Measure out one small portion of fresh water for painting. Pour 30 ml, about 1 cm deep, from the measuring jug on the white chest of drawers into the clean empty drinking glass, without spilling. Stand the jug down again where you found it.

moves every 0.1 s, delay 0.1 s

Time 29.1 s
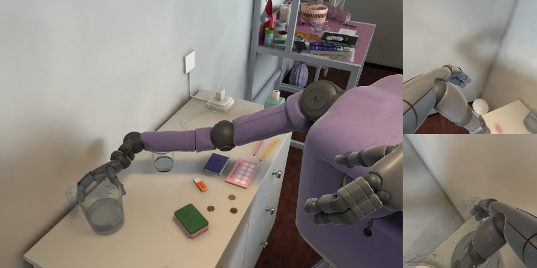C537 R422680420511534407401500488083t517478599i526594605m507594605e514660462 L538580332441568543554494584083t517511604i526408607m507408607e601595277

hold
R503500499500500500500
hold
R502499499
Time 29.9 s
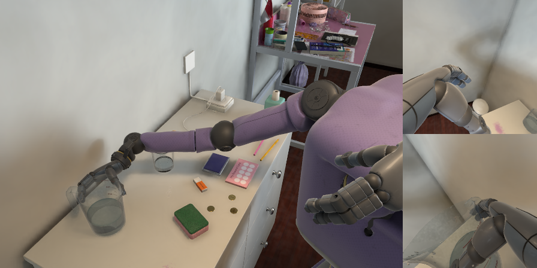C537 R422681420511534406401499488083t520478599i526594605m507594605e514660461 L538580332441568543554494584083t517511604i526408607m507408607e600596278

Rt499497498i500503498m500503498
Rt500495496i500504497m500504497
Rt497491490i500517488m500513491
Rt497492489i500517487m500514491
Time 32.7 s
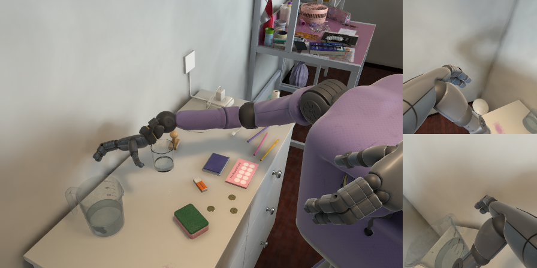C537 R432670441476539411404500526083t517469590i526613592m507613592e537662492 L538580332441568543554494584083t517511604i526408607m507408607e601596277

hold
hold
hold
hold
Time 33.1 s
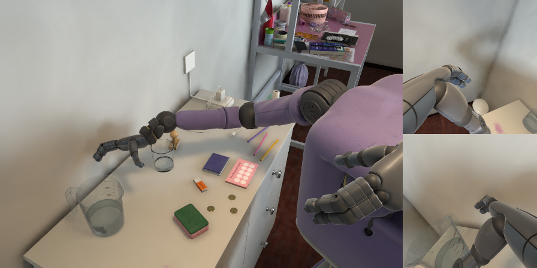C537 R432670441476539411404500526083t517469590i526613592m507613592e537662492 L538580332441568543554494584083t517511604i526408607m507408607e600596277

hold
hold
hold
hold
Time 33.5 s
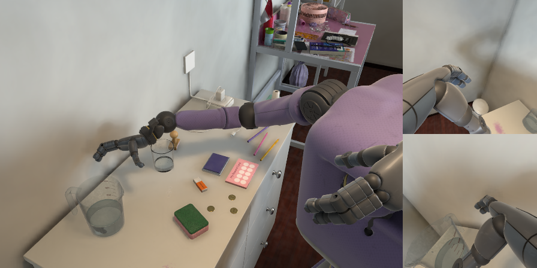C537 R432670441476539411404500526083t517469590i526613592m507613592e537662492 L538580332441568543554494584083t517511604i526408607m507408607e600596277

hold
hold
hold
hold
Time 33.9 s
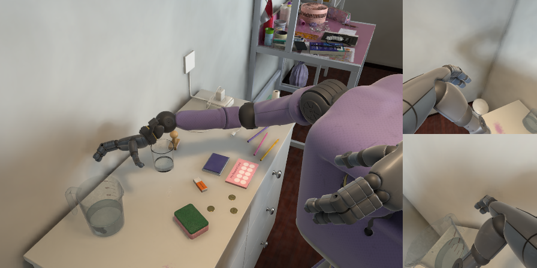C537 R432670441476539411404500526083t517469590i526613592m507613592e537662492 L538580332441568543554494584083t517511604i526408607m507408607e600596277

done
